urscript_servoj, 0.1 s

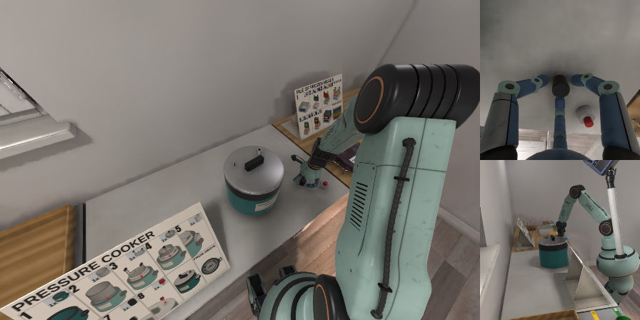R joints 25 30 115 10 22 51, 402 -201 845, 9 -4 -100, 8 -100 4, 41, tips 0 -29 146, 25 14 146, -24 14 146. Torso joints 266. Base. Camera 49 194 1511, 63 -14 -76, -21 -98 0
servoj([0.4425, 0.5239, 2.0072, 0.1763, 0.3893, 0.8965])
rq_move(182)
set_thumb([0.000, -0.029, 0.146])
set_index([0.025, 0.014, 0.146])
set_middle([-0.024, 0.014, 0.146])
set_torso([0.266])
set_base([0.000, 0.000, 0.0000])

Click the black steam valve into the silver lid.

rq_move(181)
set_thumb([0.000, -0.025, 0.147])
set_index([0.021, 0.012, 0.147])
set_middle([-0.021, 0.012, 0.147])
